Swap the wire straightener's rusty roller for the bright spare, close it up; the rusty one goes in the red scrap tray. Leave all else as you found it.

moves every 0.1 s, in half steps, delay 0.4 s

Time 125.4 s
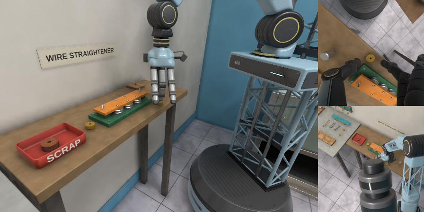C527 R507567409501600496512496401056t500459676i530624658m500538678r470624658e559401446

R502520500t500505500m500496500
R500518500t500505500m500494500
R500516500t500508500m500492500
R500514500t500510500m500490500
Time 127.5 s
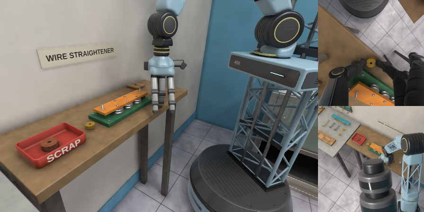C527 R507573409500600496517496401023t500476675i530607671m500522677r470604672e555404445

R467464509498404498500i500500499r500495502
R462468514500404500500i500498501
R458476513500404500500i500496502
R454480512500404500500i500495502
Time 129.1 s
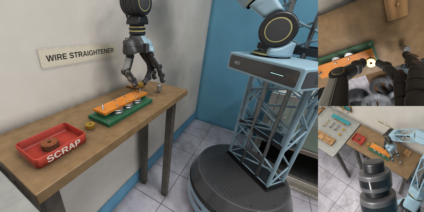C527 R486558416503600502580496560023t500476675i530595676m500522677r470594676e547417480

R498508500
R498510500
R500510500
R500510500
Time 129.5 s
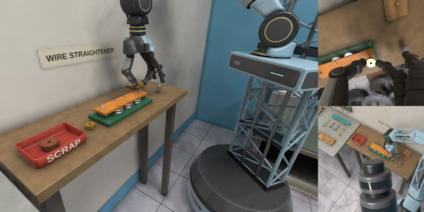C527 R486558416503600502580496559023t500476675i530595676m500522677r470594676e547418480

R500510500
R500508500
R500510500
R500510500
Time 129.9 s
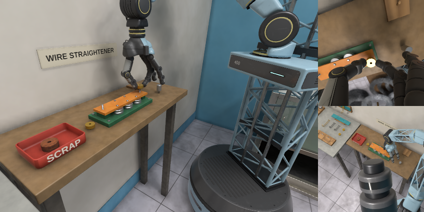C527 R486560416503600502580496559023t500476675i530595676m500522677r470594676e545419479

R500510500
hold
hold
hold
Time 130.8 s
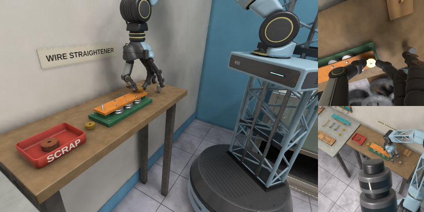C527 R485563416503600502581496558023t500476675i530595676m500522677r470594676e544419478

R502500498500606500500
R502500500500604500500
R502500498502604500500
R502500498502604500500
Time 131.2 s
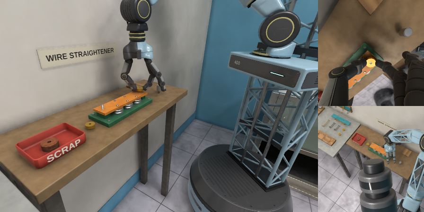C527 R486563416503600500600497498022t500476675i530595676m500522677r470594676e547414470

R500500498500604500500
R500500500500604500500
R500500500500604500500
R500500500500604500500
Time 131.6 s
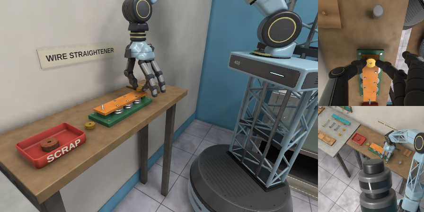C527 R486563416502600498571497430022t500476675i530595676m500521677r470594676e550409459

R500500500500604500500
R500500500500604498500
R500500500502604500500
R500500500502604500500
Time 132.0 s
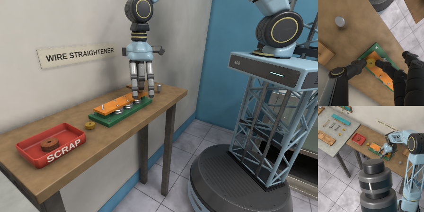C527 R486563416500600497504497400022t500476675i530595676m500521677r470594676e553405450

R500500500502604500500
R500500500500604500500
R500500500500604500500
R500500502502604500500
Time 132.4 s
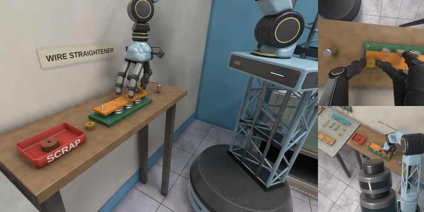C527 R486563416498600497435496424023t500476675i530595676m500522677r470594676e556403438

R500500502502604500500
R500500500502604500500
R500500502500604500500
R500500502502604500500
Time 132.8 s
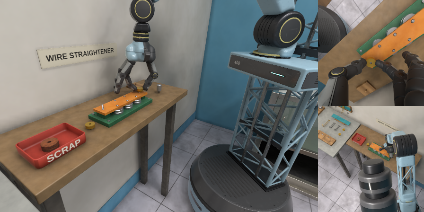C527 R486563416497600499401497490023t500476675i530595676m500521677r470594676e558403427

R500500502502604500500e506510452
R500500502502604500500
R502500502500604500500
R502500502500604500500
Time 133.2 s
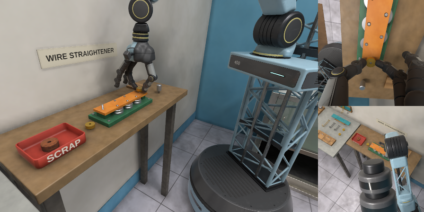C527 R486563416497600502421497561023t500475675i530595676m500521677r470594676e560404416

R502500502502606500500
R502500500502610500500
R500500500502610500500
R502500500502610500500
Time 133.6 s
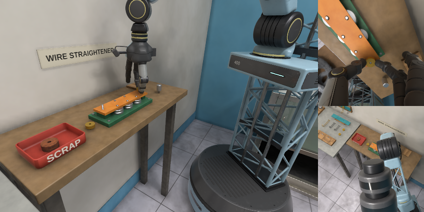C527 R486563416500600503484497599023t500475676i530595676m500521677r470594676e561407406

R502500500502608500500
R502500500500608500500
R500500500500606500500
R500500500500602500500t500508498m500492497
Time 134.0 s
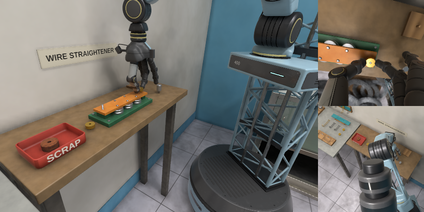C527 R486563416502600503558497581023t500475676i530595676m500521677r470594676e562411395

R500500500502592500500t500502499m500498499
R502500502500574500500t500499500m500500499e505524458
R500498500500530500500t500499500m500501500
R500496500500482500500t500499500
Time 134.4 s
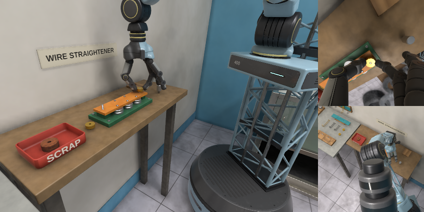C527 R486563416503600500598497517023t500475676i530595676m500521677r470594676e563416385

R500496502500436500500t500499500m500501500
R502496502500408500500t500496500m500503500
R500496500500396500500m500504500
R500496500500394500500t500496500m500503500
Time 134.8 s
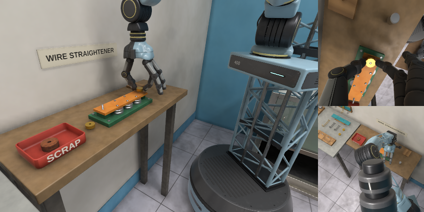C527 R486563416503600499598497479026t500473676i530595676m500523677r470594676e564418381

R500496500500394500500t500499500i500511494m500502500r500511494
R500498500500396498500i500520489m500502500r500520489
R500498500498396498500i500520489r500520489
R500498500498396500500i500515490r500515490
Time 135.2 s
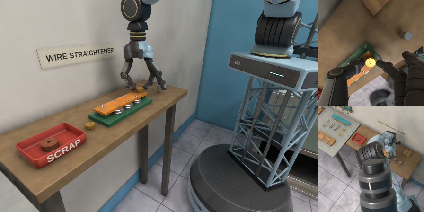C527 R486562416503600501591497542032t500470676i530595676m500526678r470594676e563413390

R500498500498396500500i500512491r500512491
R502500500500396500500i500509493r500509493
R500500500500396500500i500506495r500506495
R500500500498396500500i500502498r500502498
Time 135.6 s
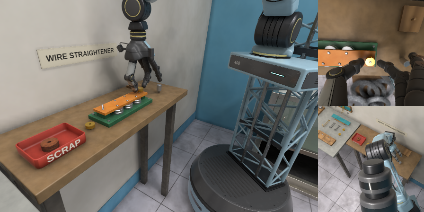C527 R486562416502600503536496593035t500469676i530614666m500528678r470614666e562408400

R500498500498396500500r500501499
R500500500498396500500i500503497r500503497
R500500500500396500500
R500500500500396500500
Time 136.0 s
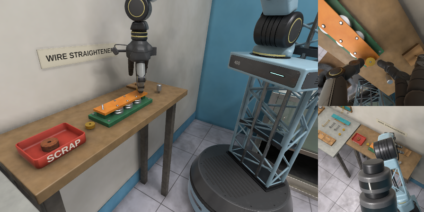C527 R486562416499600504463496593035t500469676i530623658m500528678r470623659e561405410

R500498500498396500500
R500500500498396500500
R500500502498396500500r500504496
R502500500500396498500
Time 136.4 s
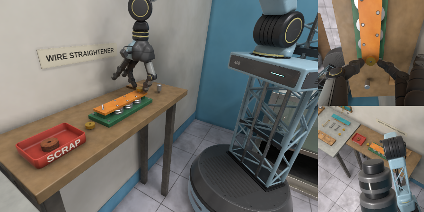C527 R485562416497600502409496542035t500469676i530622660m500528678r470622659e560403421

R502500500500396500500
R500500500498396500500
R500500500498396500500
R500500500498396498500
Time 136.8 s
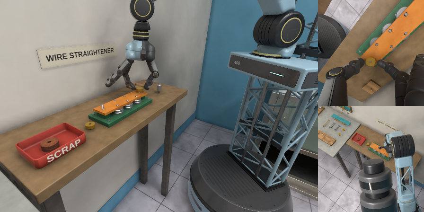C527 R485562416497600499405496468035t500469676i530622660m500528678r470622659e558402432

R500500500500396500500
R500500500498396500500
R500500500498396500500
R500500502498396500500
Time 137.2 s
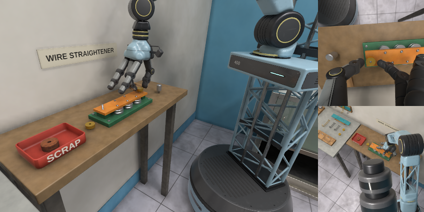C527 R486562416498600497453497412035t500469676i530622660m500528678r470622659e555404443

R500500500500396500500
R502502500500396500500
R500504500500394500500
R500504500498392500500
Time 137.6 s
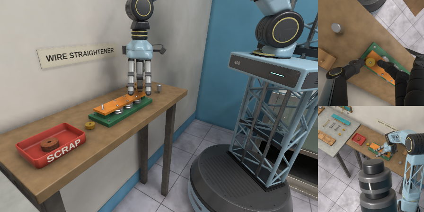C527 R486562416501600497527497404035t500469676i530622660m500528678r470622659e552406454

R500504500498392500500
R500504500500394500500
R500502500500396500500t500502500i500503497m500499501r500503498
R500502500500396500500t500505500m500496501
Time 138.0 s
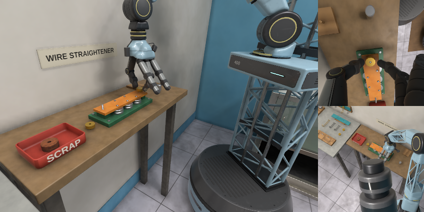C527 R486562416503600499586497449035t500469676i530622660m500528678r470622659e549410464

R500502502498400500500t500505500m500496500
R500504500498434500500t500505500m500494500
R500502500500474500500t500499500m500494500
Rt500502499i500503497m500496499r500499501
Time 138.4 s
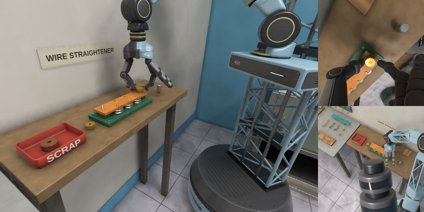C527 R486563416503600501597496524034t500470676i530622660m500528678r470623658e546416473

Rt500506498i500500499m500493497r500495505
R500500500500504500500t500510497i500496503m500488495r500493506
R500500500500528500500t500510497i500493505r500493506
R500498500500558500500t500511497i500494504m500488496r500492506
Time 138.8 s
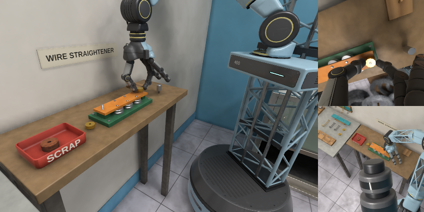C527 R486563416503600502580496559026t500473676i530621660m500522679r470625657e545418477

R502498500500584500500t500510497i500496502m500487496r500492506
R502498500500598500500r500492506
R502498500500604500500i500502499r500492505
R500500500502604500500r500492505
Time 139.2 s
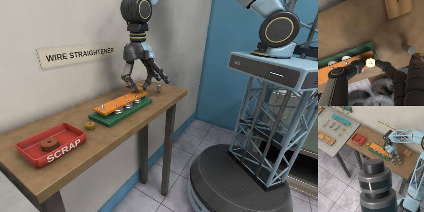C527 R486563416503600502588496548023t500475675i530611668m500521677r470618663e545417474

R500500500502604500500
R500498500500606500500r500493504
R502498500500608500500
R500500500500608500500
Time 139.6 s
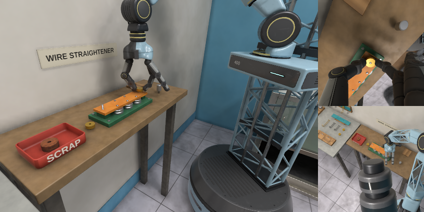C527 R486563416503600499598497480023t500475676i530605672m500521678r470608670e548412465

R500500500502604498500m500487495r500497501
R500498500500604498500
R500500500500604500500r500497501
R502498500502604500500r500496501
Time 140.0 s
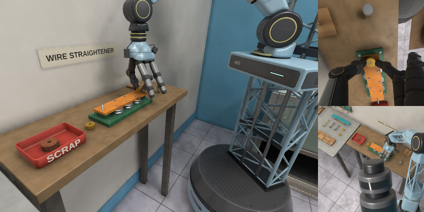C527 R486563416502600497557497418022t500475676i530608670m500521678r470601674e551408455

R500498500502604500500
R500500500502604500500
R500498500502604500500
R500500500502604500500
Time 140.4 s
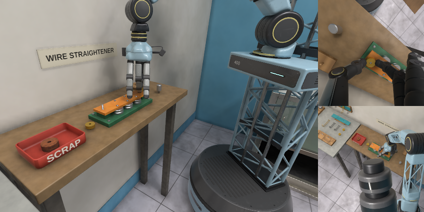C527 R486563416499600496485496401023t500475676i530608670m500521678r470598675e554405445

R500500500500604500500
R500498500500604500500
R500498502502604500500
R500498500502604500500
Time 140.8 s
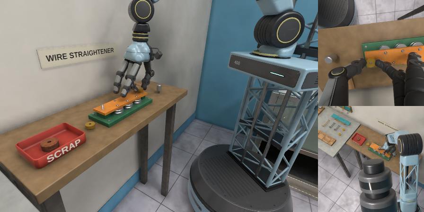C527 R485563416497600498421497438022t500475676i530608670m500521678r470594676e556403434

R500500500502604500500
R500500502500604500500
R500498502502604500500
R500498502502604500500
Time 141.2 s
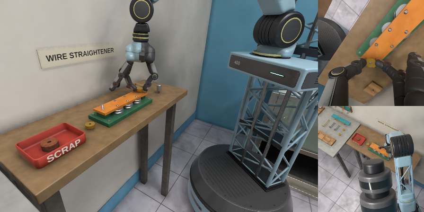C527 R485563416497600500400497509022t500475676i530608670m500521678r470594676e559403423

R500500500502604500500
R502498500500604500500
R502498502500604500500
R500500502502604500500
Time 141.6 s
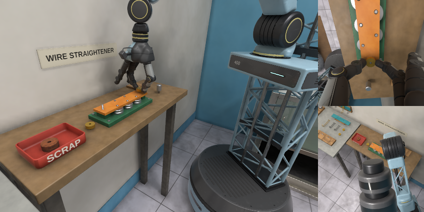C527 R486563416498600502434497575023t500475676i530608670m500521678r470594676e560405411

R500500500502604500500
R502500500502606500500
R502498502502608500500
R502498500502606500500
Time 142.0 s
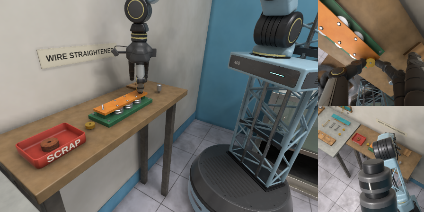C527 R486563416500600503503497600023t500475676i530608670m500521678r470594676e561408401

R500498500500604500500
R500500502500604500500
R500498502500602500500t500508498m500490497
R500498500502594500500t500503499m500496499
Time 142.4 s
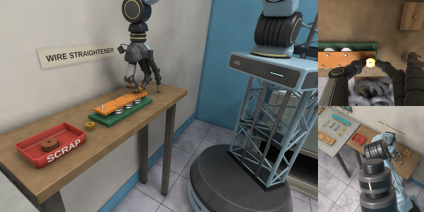C527 R486563416502600502572497570023t500475676i530608670m500521678r470594676e563413390

R500498500502580500500t500499500m500500499
R502498500500538500500m500500499
R502498502500492500500t500499500m500500499
R502498502500444500500t500499500m500501500
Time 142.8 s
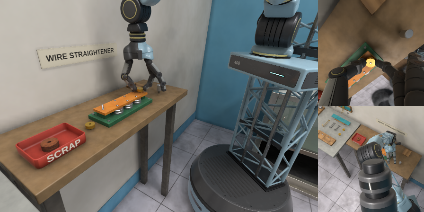C527 R486563416503600500600497503023t500475676i530608670m500521678r470594676e564419381

R500498500500412500500t500497500i500501499m500503500r500502499
R500496500500398500500t500495499m500505500
R500496502500394500500
R500496500500394498500t500497500i500505497r500504498
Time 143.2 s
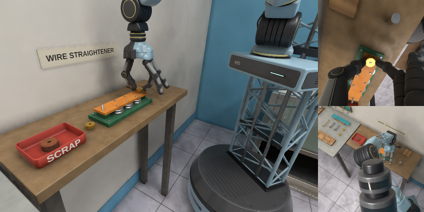C527 R486563416503600500599497486026t500473676i530608670m500522677r470594676e564418380

R500496500500396498500t500500501i500511492r500514493
R500498500498396500500i500509494m500501501r500521488
R500498500498396500500t500501500i500514490r500519488
R500498502498396500500i500510492r500514490
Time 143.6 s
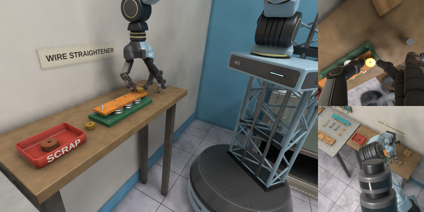C527 R486563416502600502583497556035t500469675i530605672m500527677r470596675e563413390

R500498500500396500500i500506495r500509493
R502500500500396500500i500505496r500506495
R500500500498396500500i500508492
R500500500498396500500r500502498
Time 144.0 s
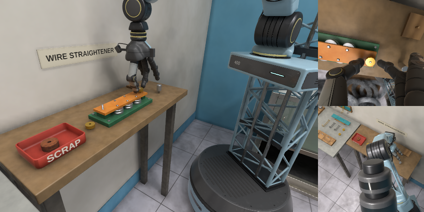C527 R486562416501600503522497597036t500469676i530616665m500528678r470616664e562408401

R498498500498396500500i500505496
R500498500500396500500i500503497
R500500500500396500500i500505496
R502500500498396500500i500502498
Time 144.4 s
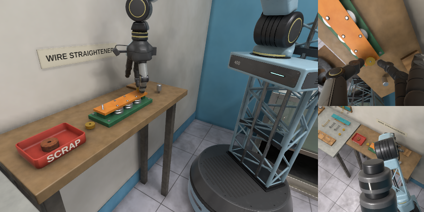C527 R486562416498600503449497586035t500469676i530620661m500528678r470624658e561405412

R502500500498396498500
R500500502500396500500
R500502500500396500500
R500500500498396500500
